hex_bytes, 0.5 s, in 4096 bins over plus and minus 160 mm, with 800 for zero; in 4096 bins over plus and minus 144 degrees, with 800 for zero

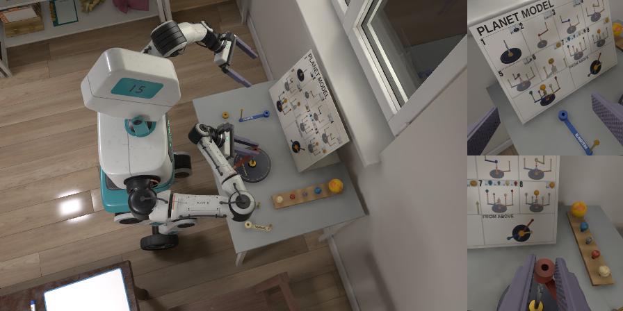R 120 1461 579, 81 59 1, 2 0 -100, 26. L 103 1381 887, 72 68 -17, -20 -4 -98, 128. Base. Camera 1646, 2 93 35, 100 -3 0

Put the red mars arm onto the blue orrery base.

6A48028F8800800800FFF800800800800800800000800800800
